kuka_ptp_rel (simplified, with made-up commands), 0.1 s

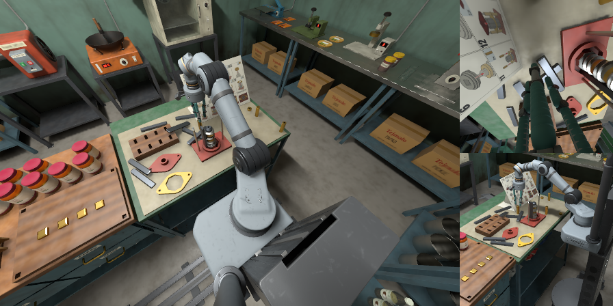R joints 33 -31 50 62 -23 80 37, 665 -105 110, 1 0 -100, -88 -47 0, 41. Torso joints 725. Base. Camera -1 130 747, 46 -31 -83, -56 -83 0

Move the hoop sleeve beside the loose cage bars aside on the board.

PTP_REL {A1 0.09, A2 -0.44, A3 0.67, A4 0.50, A5 0.50, A6 -1.46, A7 0.88}
